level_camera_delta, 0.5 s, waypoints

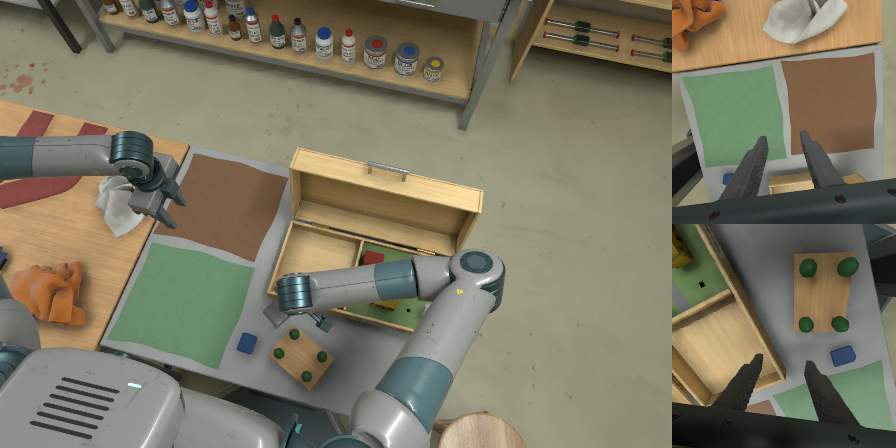R -112 1145 282, -14 98 15, -74 0 -67, 63. L -375 1011 470, 0 100 0, 25 0 97, 49. Base. Camera 1265, 0 92 40, 100 0 0

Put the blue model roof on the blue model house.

R397514434500445501500 L500500500 B500500500
